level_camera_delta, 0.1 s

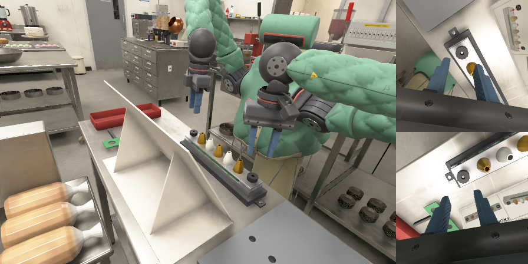R 6 271 686, -5 100 -2, 36 0 -93, 38. L 178 278 441, 0 100 -4, -99 0 15, 38. Camera 1273, 3 47 88, 100 -7 0

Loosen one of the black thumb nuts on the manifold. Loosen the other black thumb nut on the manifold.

R501518499500554497500 L499522502503537499500
